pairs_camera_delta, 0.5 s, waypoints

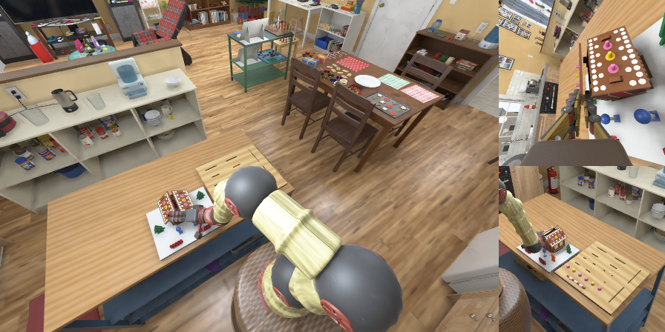R -352 238 899, -87 15 46, 49 28 83, 5. Base. Camera 1850, 0 -62 -78

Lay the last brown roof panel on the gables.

position x=+5 y=+3 z=+6 rotation rx=+0.5 ry=+0.6 rz=+0.3 grip=-5 | base forward=+0 left=-1 turn_left=+0.0
